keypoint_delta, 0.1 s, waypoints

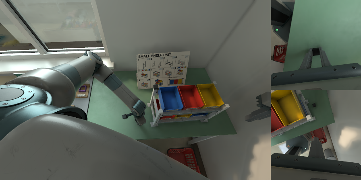R 524 524 170, -1 100 0, 90 1 -45, 0. L 14 850 252, 0 100 0, -48 0 87, 27. Base. Head 27 58. Camera 871, 0 85 53, 100 0 0

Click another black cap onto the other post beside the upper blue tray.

R500500499500500502500500502 L500475500513501477487501524 B501500499 E498499
